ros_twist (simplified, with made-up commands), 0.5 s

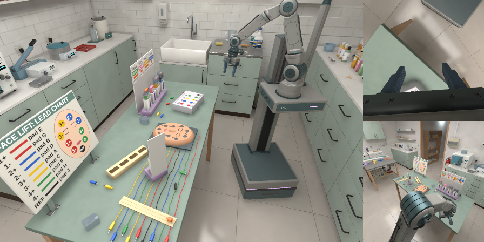R -138 -373 191, 7 -12 -99, 83 56 -1, 72. Base. Camera 1347 -786 831, -81 3 -58, 5 100 -1

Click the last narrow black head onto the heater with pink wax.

twist: {linear: {x: 0.000, y: 0.000, z: 0.000}, angular: {x: 0.00, y: 0.00, z: 0.00}}
gripper: {position: 0.072}
cmd_vel: {linear: {x: -0.264, y: -0.023}, angular: {z: 0.355}}
